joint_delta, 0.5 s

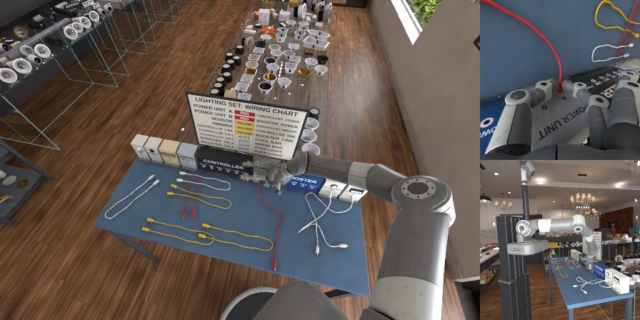R joints -9 84 51 83 -45 34 -80, 421 540 53, -28 49 -83, -49 67 56, 5, tips 0 -15 175, 30 114 166, 0 13 177, -30 126 155. Torso joints 929. Base. Head 48 54. Camera -12 210 969, 39 44 -81, 75 -67 0

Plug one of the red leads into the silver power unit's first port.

R498507504481500502492495t500521490i500506495m500467482r500500500 B500500500
